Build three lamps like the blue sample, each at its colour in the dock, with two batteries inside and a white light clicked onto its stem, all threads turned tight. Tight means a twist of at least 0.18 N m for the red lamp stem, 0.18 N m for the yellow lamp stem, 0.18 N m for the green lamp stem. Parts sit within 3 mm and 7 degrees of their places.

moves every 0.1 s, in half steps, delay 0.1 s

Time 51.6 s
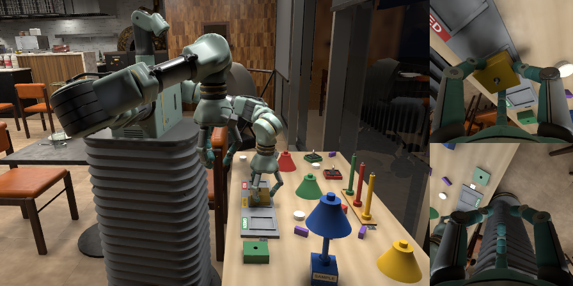C519 R499568420500600500400500508034t500475647i521513647m479512647e440527387 L538628488495600500600505492056t500530645i534482647m465482648e538570559

Lt500499500i499500500m501500500
Lt500501500i501499500m499499500
Lt500502500i502499500m498499500
Lt500504500i503498500m497498500
L498498502t500510500i506496499m494496499
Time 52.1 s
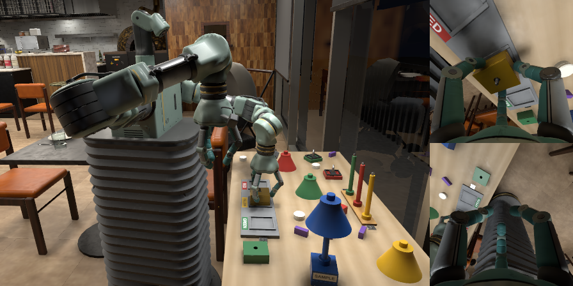C519 R499568420500600500400500508034t500475647i521513647m479512647e440527387 L538628488495600500600505492061t500533646i536481647m463481648e538570559

Lt500512500i506496499m494495499
Li503497499m498497499
Lt500506501
hold
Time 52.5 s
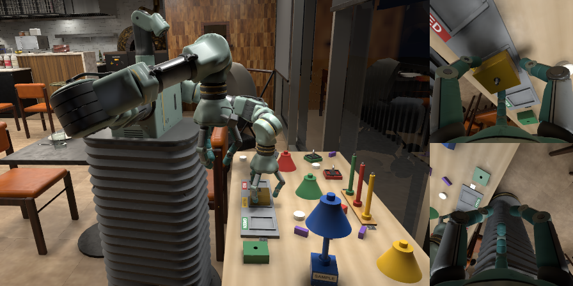C519 R499568420500600500400500508034t500475647i521513647m479512647e440527387 L537628488495600500600505492078t500545646i541477647m458476647e538570559

L500482502
L500454502
L499424516
L499402538
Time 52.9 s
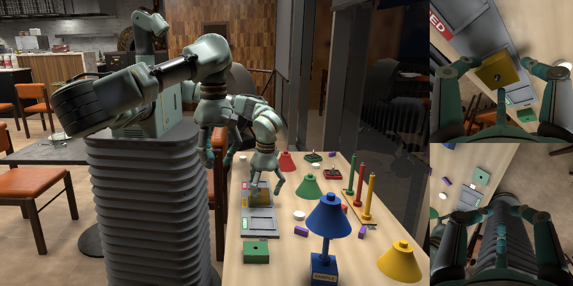C519 R499568420500600500400500508034t500475647i521513647m479512647e440527387 L538624488495600500600505492079t500547647i541477646m459476647e538569559

L499398569
L500406596500500498500
L500418616e519458601
L500428624e513462611
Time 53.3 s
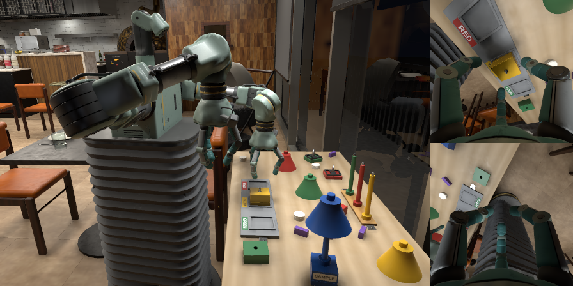C519 R499568420500600500400500508034t500475647i521513647m479512647e440527387 L538609499496600500600504492079t500547647i541477646m459476647e542559567

L500434628
L501438631500500498500
L499442632
L501444635
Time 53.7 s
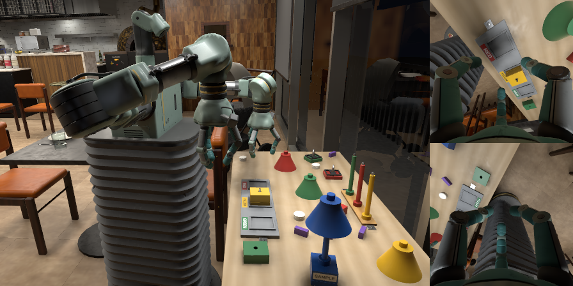C519 R499568420500600500400500508034t500475647i521513647m479512647e440527387 L539598520497600500600503492079t500547647i541477646m459476647e544552587

L501448635
L500450636
L500452636
L500454636500500498500
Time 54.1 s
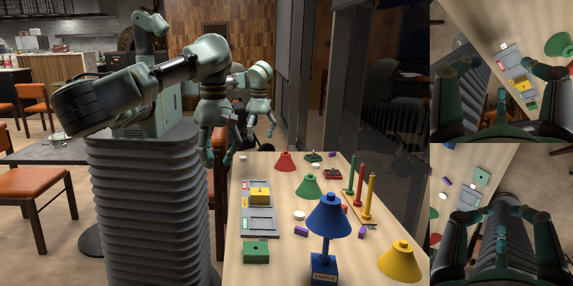C519 R499568420500600500400500508034t500475647i521513647m479512647e440528387 L539589542497600500600503492079t500547647i541477646m459476647e541546608

L500456636
L500458636
L500460638502500498500
L500462638
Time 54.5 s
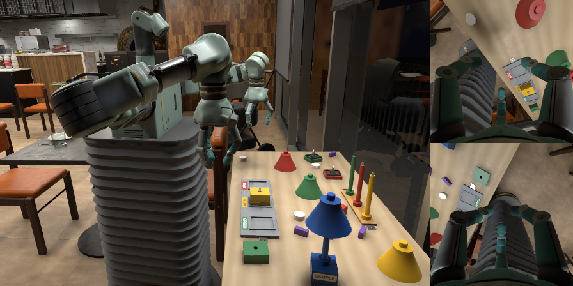C519 R499568420500600500400500508034t500475647i521513647m479512647e440528387 L540582565498600499600502492079t500547647i541477646m459476647e531540630

L500468638
L500472636500500498500
L498482628
L499490612
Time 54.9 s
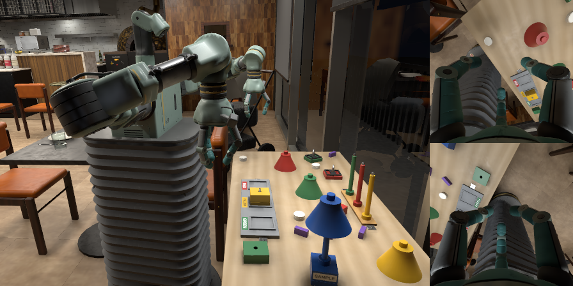C519 R499568420500600500400500508034t500475647i521513647m479512647e440528387 L541577587499600500600501492079t500547647i541477646m459476647e516537648

L499504589
L500516565
L500520543
hold
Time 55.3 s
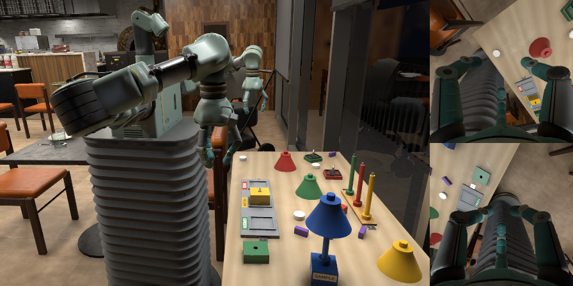C519 R499568420500600500400500508034t500475647i521513647m479512647e440528387 L541579602499600500600500492079t500547647i541477646m459476647e504537658

hold
L498500502500500498500
hold
hold
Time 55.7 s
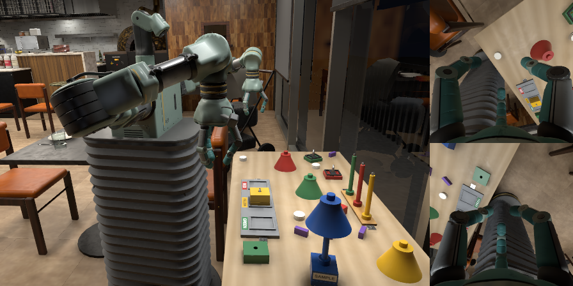C519 R499568420500600500400500508034t500475647i521513647m479512647e440528387 L541580604500600500600500492079t500547647i541477646m459476647e502539659

hold
B500501494
B499504483
B498507471
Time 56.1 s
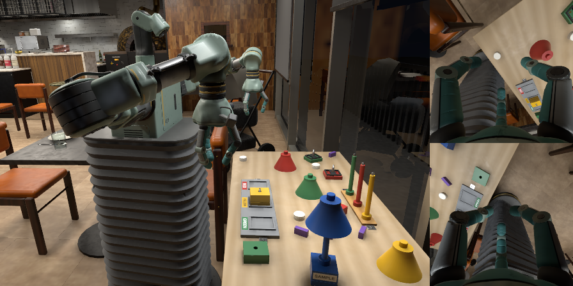C519 R498568420500600500400500509034t500475647i521513647m479512647e439528387 L542580603500600500600500491079t500547647i541477646m459476647e502539659

B497510460
B497512450
B497514441
B496516433
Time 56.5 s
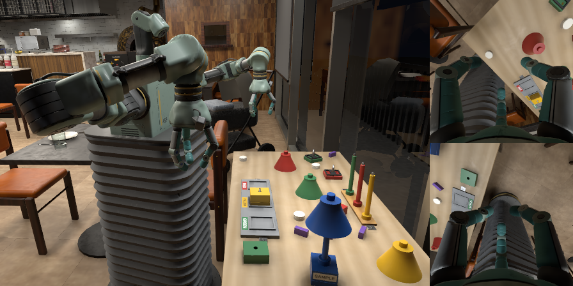C519 R483568417500600500402500522034t500475647i521513647m479512647e423528391 L550580593500600500598500478079t500547647i541477646m459476647e516539655

B496518427
B496519423
B496519421
B495519421
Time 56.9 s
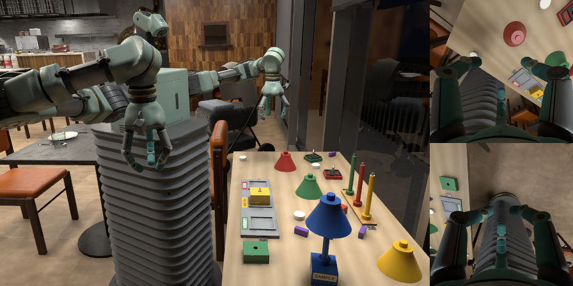C519 R457568416500600500409500542034t500475647i521513647m479512647e394528404 L561580573500600500591500457079t500547647i541477646m459476647e540539642

B496518422
B496518426
B496517432
L500498502 B496515439
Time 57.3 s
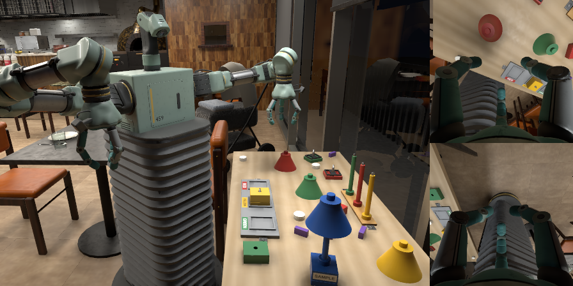C519 R431568422500600500421500562034t500475647i521513647m479512647e366528424 L567580551500600500579500438079t500547647i541477646m459476647e563539622

B497512448
B498510458
B498507469
B499504481
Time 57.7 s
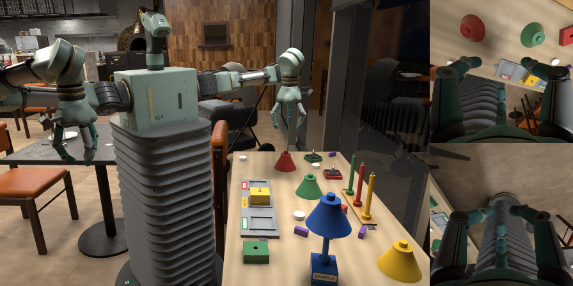C519 R415568428500600500431500572034t500475647i521513647m479512647e350528441 L569580537500600500569500427079t500547647i541477646m459476647e576539606

hold
hold
L501498504t500499500i499500500 B500500500
L514498523500498500500t500491500i492504500m508505500
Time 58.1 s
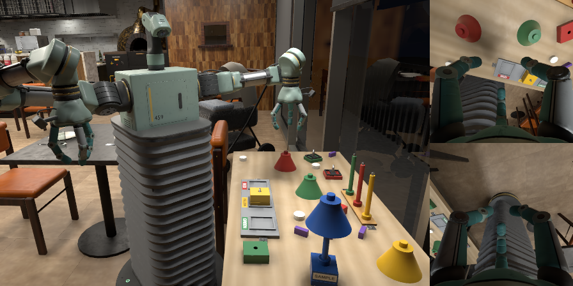C519 R413568429500600500433500574034t500475647i521513647m479512647e347528445 L569580534500600500567500426079t500547647i541477646m459476647e578539602

L532502545500496500500t500488500i489506500m510506500
L551512571500494500500t500488500i490506500m510506500
L565524588500494500500t500488500i490506500m511506500
L572534600500494500500t500494500i490506500m511506500
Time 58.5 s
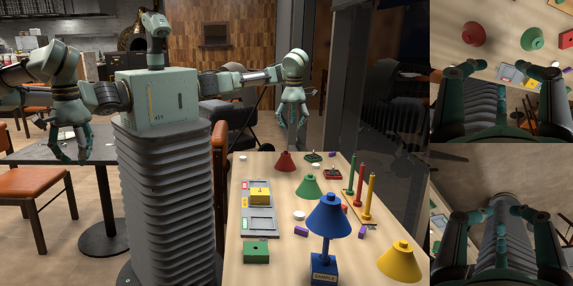C519 R413568429500600500433500574034t500475647i521513647m479512647e347528445 L574581542500600500569500427056t500535647i531482647m468482647e576540608

L576542602500494500500t500494500i496502500m505503500
L576546602t500496500i496502500m505503500
L576550600500494498500t500493498i494503498m506504498
L574552600t500498500i498501500m502501500
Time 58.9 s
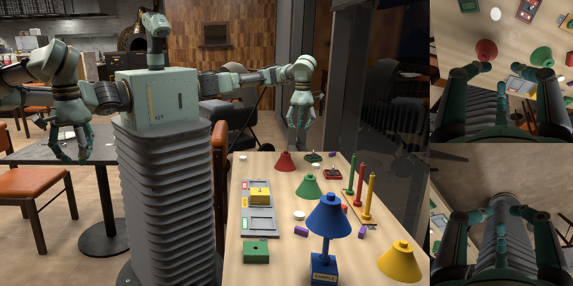C519 R413568429500600500433500574034t500475647i521513647m479512647e347528445 L587588558499600500571500430039t500527647i524486647m476486647e570544623

L573556598500494498500
L571558597t500502501
L571562595500494500500
L568566591500494498500
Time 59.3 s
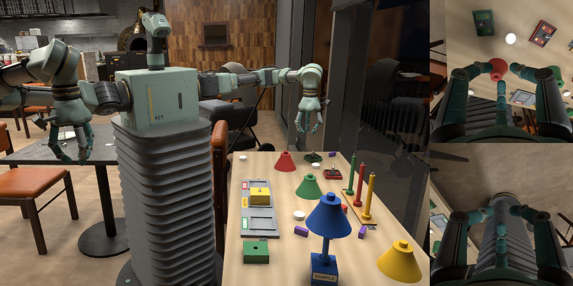C519 R413568429500600500433500574034t500475647i521513647m479512647e347528445 L600598574499600500573500432036t500526647i522487646m478487647e564546633

Re502500498 L561570583500494498500e484512517
L550568569
L537566552
L522560533
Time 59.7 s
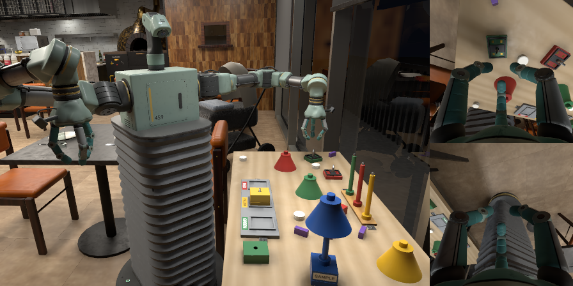C519 R413568429500600500433500574034t500475647i521513647m479512647e347528445 L610610587500600500575500434036t500526647i522487647m478487647e561547637

L509552518
L503532507
L500514502
hold
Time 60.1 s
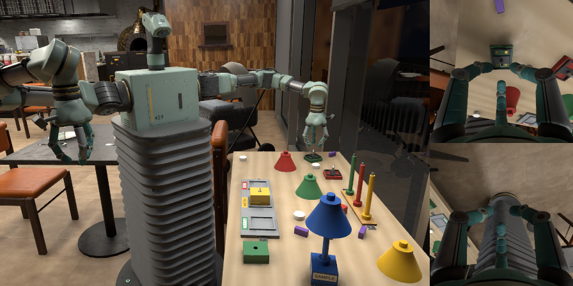C519 R413568429500600500433500574034t500475647i521513647m479512647e347528445 L613618590500600500575500434036t500526647i522487647m478487647e561548637

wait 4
L496496499
hold
hold
hold
L500514500
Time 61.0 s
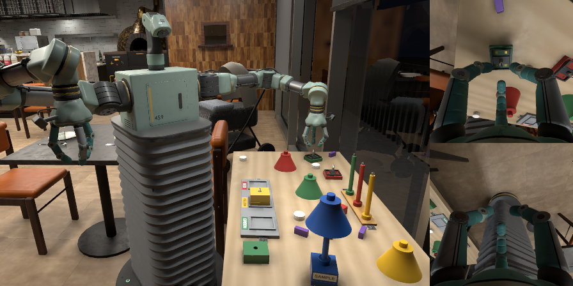C519 R413568429500600500433500574034t500475647i521513647m479512647e347528445 L612619590500600500575500434036t500526647i522487647m478487647e561548637

L500534500
L500550500
L498554502
L498544502
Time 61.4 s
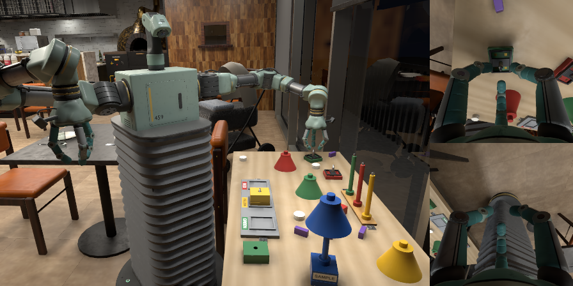C519 R413568429500600500433500574034t500475647i521513647m479512647e347528445 L612623590500600500575500434036t500526647i522487647m478487647e561548636

L498530502
hold
L498504502
hold
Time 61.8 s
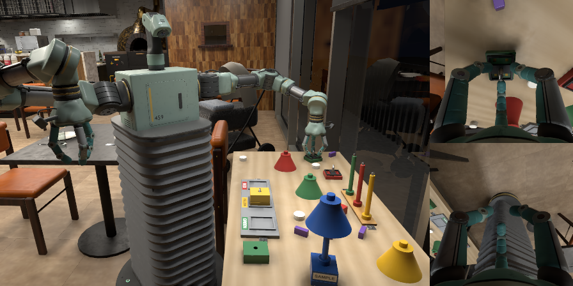C519 R413568429500600500433500574034t500475647i521513647m479512647e347528445 L613630590500600500575500434036t500526647i522487647m478487647e562548634

hold
hold
Lt500496502i497502501m504502501
hold
Lt500496502i497502501
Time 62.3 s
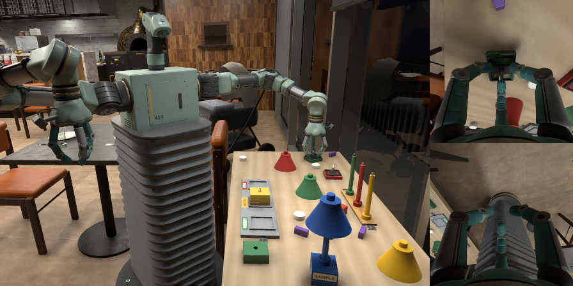C519 R413568429500600500433500574034t500475647i521513647m479512647e347528445 L612630590500600500575500434033t500524648i522487647m479488647e562548634

Lt500494500i496502500m504502500
Lt500493499i496502500m504502500
Lt500492499i496502501
Lt500492498i496502500m504502500
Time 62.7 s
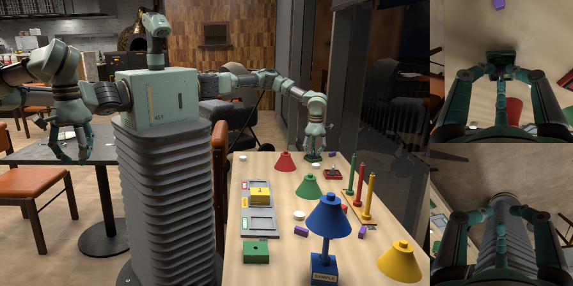C519 R413568429500600500433500574034t500475647i521513647m479512647e347528445 L612630590500600500575500434022t500517648i517490648m483490648e562548634

Li496502500m504502500
Li496502500m503502500
Lt500497499i496503500m504503500
Lt500496499i496503499m504503499
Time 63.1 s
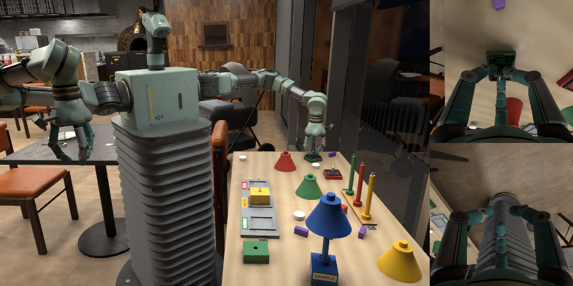C519 R413568429500600500433500574034t500475647i521513647m479512647e347528445 L613630590500600500575500434012t500511647i513492648m487492648e562548634

Lt500495499i495503499m505503499
Li495503499m505503499
Li494503498m506503498
L496482499t500497498i493504497m506504497
L495456495t500498498i492504496m508504496
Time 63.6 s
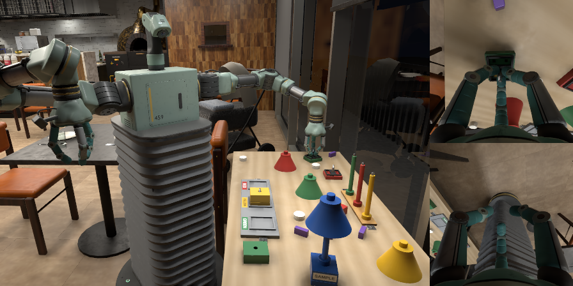C519 R413568429500600500433500574034t500475647i521513647m479512647e347528445 L612630590500600500575500434006t500509647i511494648m490494648e562548634

L486430477500502500500t500499498
L469414449500506500500t500499498i492504496
L452416421500510500500i491504496m509503496
L440430401500512500500
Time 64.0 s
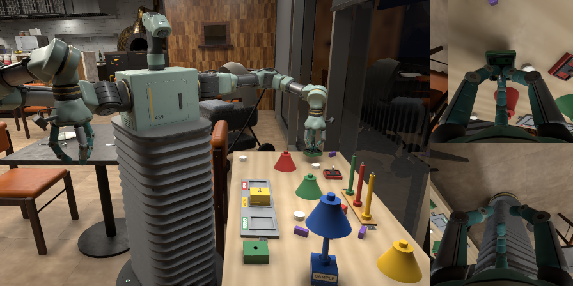C519 R413568429500600500433500574034t500475647i521513647m479512647e347528445 L610620585500600500574500432006t500511646i510495648m490495648e562548635

L434444389500512500500
L431458383500512502500
L429466380500512502500
L429472380500512502500
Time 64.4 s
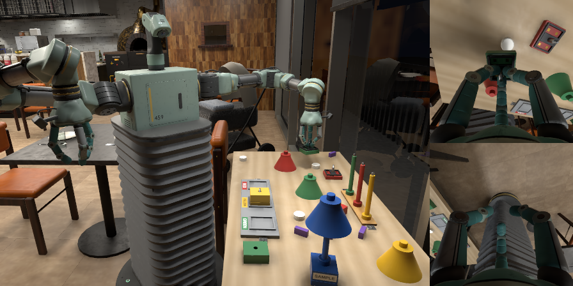C519 R413568429500600500433500574034t500475647i521513647m479512647e347528445 L599611567500600500569500427006t500511646i510495648m490495648e565547630

Re502502498 L427476380500510500500e544490419
L427480380498510500500e544486411
L427482380498510500500
L427486380500510500500
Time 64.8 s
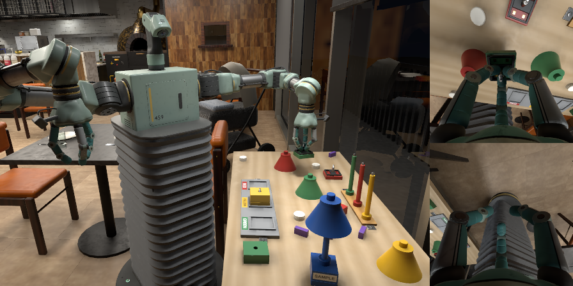C519 R413568429500600500433500574034t500475647i521513647m479512647e347528445 L588608547500600500564500423006t500511646i510495648m490495648e573546618

L427490380500510500500
L427492380500510500500
L427492380498510500500
L425494380498510502500
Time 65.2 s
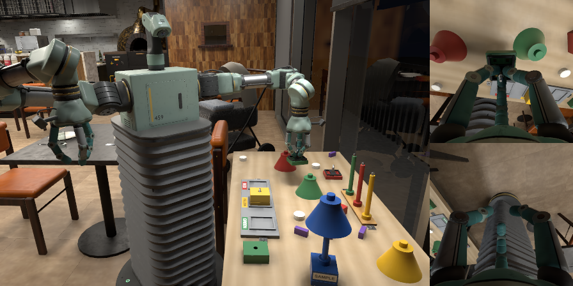C519 R413568429500600500433500574034t500475647i521513647m479512647e347528445 L576607526500600500560500420006t500511646i510495648m490495648e579544599

L427498380498510502500
L428500378498510502500
L428502378498510500500
L427502380498510500500
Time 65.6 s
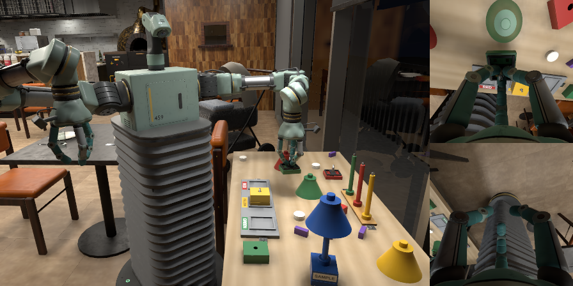C519 R413568429500600500433500574034t500475647i521513647m479512647e347528445 L564607506500600500555500416006t500511646i510495648m490495648e581544578

L427504380498510500500
L427506380500510500500
L429510380500512500500
L429514382498512500500
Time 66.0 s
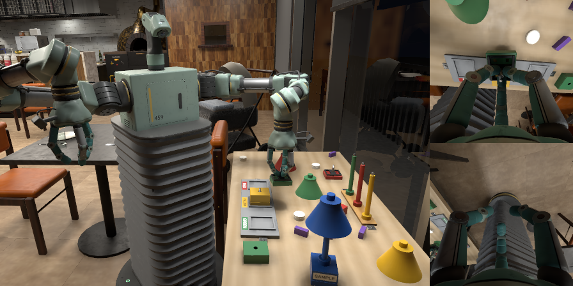C519 R412568429500600500433500574034t500475647i521513647m479512647e347528445 L552608486500600500550500413006t500511646i510495648m490495648e578545555

L431518385498512500500
L432522387498512500500
L439526396498510500500
L446530412
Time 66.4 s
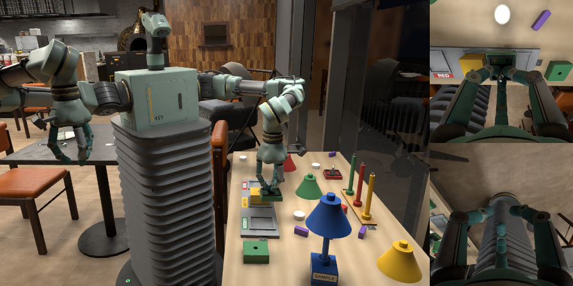C519 R412568429500600500433500574034t500475647i521513647m479512647e347528445 L540612466500600500544500410006t500511646i510495648m490495648e569546534

L460534435498504500500
L475540461
L487536481
hold
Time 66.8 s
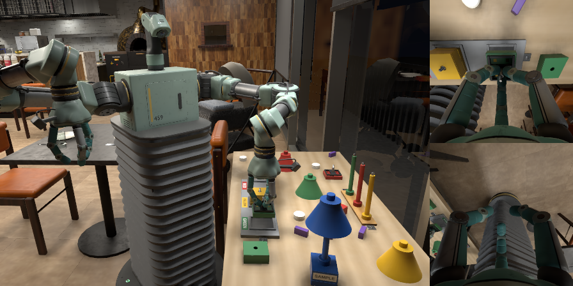C519 R412568429500600500433500574034t500475647i521513647m479512647e347528445 L534617456500600500542500409006t500511646i510495648m490495648e561550521

hold
L500498502
hold
hold
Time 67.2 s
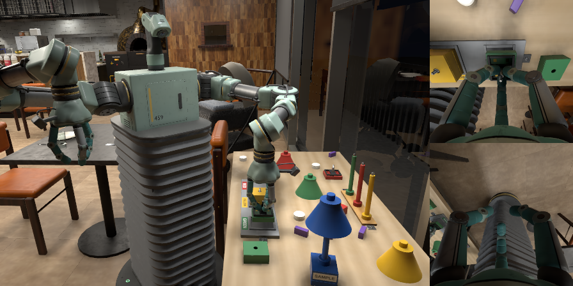C519 R412568429500600500433500574034t500475647i521513647m479512647e347528445 L533620455500600499542499409006t500511646i510495648m490495648e560552520

hold
hold
L501496504
hold
hold
L501496504
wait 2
L497508504512502490500
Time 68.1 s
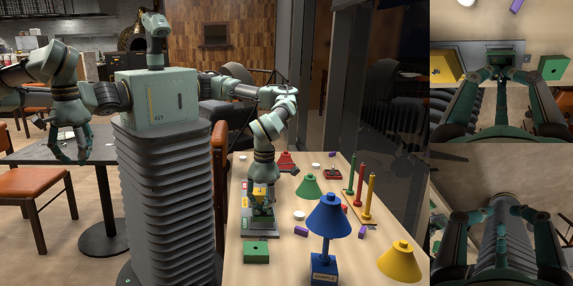C519 R412568429500600500433500574034t500475647i521513647m479512647e347528445 L533620455500600499542499409006t500511646i510495648m490495648e560552521

L495516503522502482500
L493522503522502482500
L495518503
L496512501
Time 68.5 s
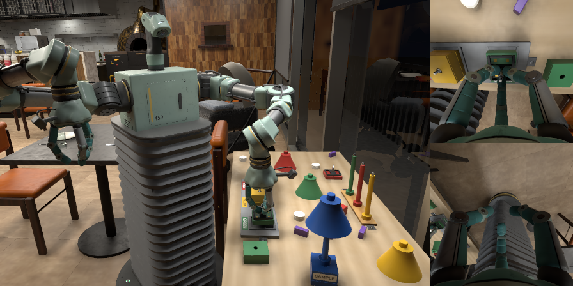C519 R412568429500600500433500574034t500475647i521513647m479512647e347528445 L533624455508599509541505409006t500511646i510495648m490495648e555551515

L496504499
L494500497
L493498497
L496500501495500505500
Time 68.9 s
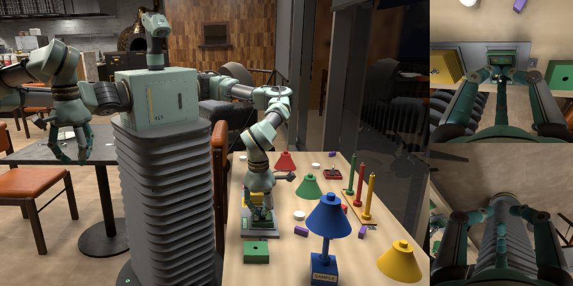C519 R413568429500600500433500574034t500475647i521513647m479512647e347528445 L532625455509599510541505409006t500511646i510495648m490495648e553552513

L501504504492500511500
L508506510487500514500
L510506510487500514500
L508504510490500510500
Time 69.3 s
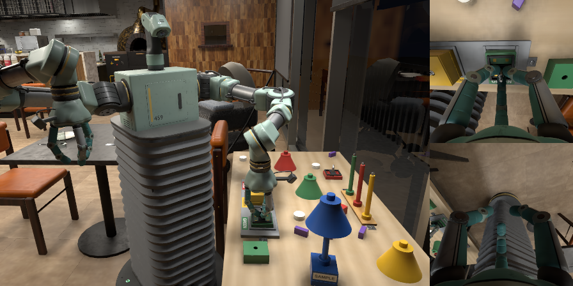C519 R412568429500600500433500574034t500475647i521513647m479512647e347528445 L532626455504600505541504409006t500511646i510496648m491495648e555554516

L505502507
L503500507497500504500
L501498504
hold
